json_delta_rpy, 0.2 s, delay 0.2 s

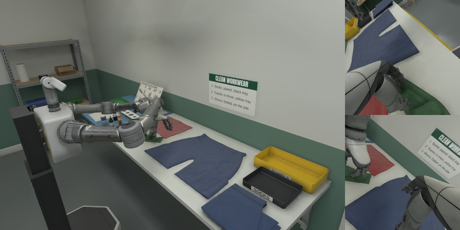R 580 -324 191, 0 0 -100, 100 8 0, 104, tips 9 -10 133, 25 111 135, 6 113 135, -12 113 132. L 631 -61 76, -4 40 -92, -10 91 40, 42, tips 14 -22 134, 25 -80 136, 7 -80 135, -11 -81 131. Base. Camera -167 -1429 851, 56 73 -38, 78 -63 -6

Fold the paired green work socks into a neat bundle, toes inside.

{"left": {"position": {"x": 11.3, "y": -13.6, "z": 0.5}, "rotation": {"roll": -4.5, "pitch": -0.9, "yaw": 5.4}, "grip": 0.48, "thumb": {"thumb_x": -0.3, "thumb_y": 1.1, "thumb_z": 0.1}, "index": {"index_x": -0.3, "index_y": -0.9, "index_z": 0.0}, "middle": {"middle_x": 0.0, "middle_y": -1.0, "middle_z": 0.3}, "ring": {"ring_x": -0.2, "ring_y": -2.2, "ring_z": 0.0}}}
